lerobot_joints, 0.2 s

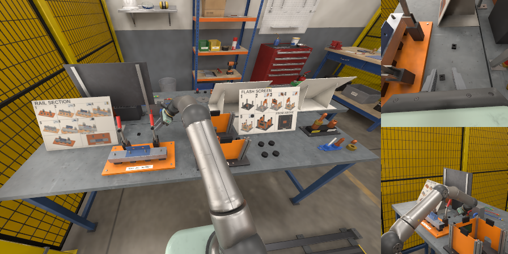R joints -13 55 -7 63 55 70 70, 685 267 84, -6 70 -71, 100 9 0, 34. Torso joints 460. Base. Camera 16 138 658, 74 -10 -67, -14 -99 0
{"j1.pos": -13.0, "j2.pos": 55.0, "j3.pos": -6.8, "j4.pos": 63.2, "j5.pos": 55.1, "j6.pos": 70.1, "j7.pos": 69.8, "grip.pos": 31, "t1.pos": 459.6, "forward.pos": 0.0, "left.pos": 0.0, "turn_left.pos": 0.0}

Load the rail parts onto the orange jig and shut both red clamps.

{"j1.pos": -12.5, "j2.pos": 57.0, "j3.pos": -5.6, "j4.pos": 65.5, "j5.pos": 55.3, "j6.pos": 68.0, "j7.pos": 65.6, "grip.pos": 31, "t1.pos": 459.7, "forward.pos": 0.0, "left.pos": 0.2, "turn_left.pos": 0.0}
